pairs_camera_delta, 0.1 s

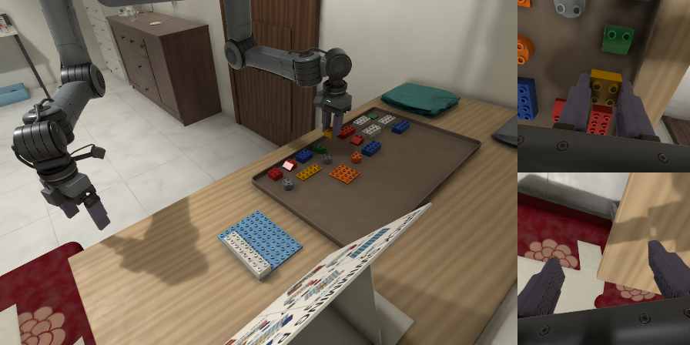R -404 104 705, 7 79 61, 91 20 -36, 94. L 231 -136 954, 8 79 61, -64 -43 63, 30. Base. Camera 560, -7 -79 -61

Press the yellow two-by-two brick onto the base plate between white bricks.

R: position x=+0 y=+0 z=+0 | L: position x=-29 y=+21 z=-40 rotation rx=-0.1 ry=-0.1 rz=+0.2 grip=-10 | base forward=+0 left=+0 turn_left=+0.0
